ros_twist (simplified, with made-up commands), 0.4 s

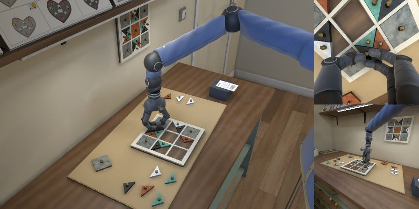R 792 -328 40, -5 7 -100, 78 62 0, 0, tips 0 -13 159, 15 13 160, -15 3 157. Base. Camera 444 764 1004, 24 -77 -58, -96 -29 -1

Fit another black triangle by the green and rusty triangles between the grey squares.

twist: {linear: {x: 0.006, y: -0.006, z: -0.011}, angular: {x: -0.08, y: -0.04, z: 0.00}}
gripper: {position: 0.000}
thumb: {thumb_x: 0.000, thumb_y: 0.000, thumb_z: 0.000}
index: {index_x: 0.000, index_y: 0.000, index_z: 0.000}
middle: {middle_x: 0.000, middle_y: 0.000, middle_z: 0.000}
cmd_vel: {linear: {x: 0.000, y: 0.000}, angular: {z: 0.000}}
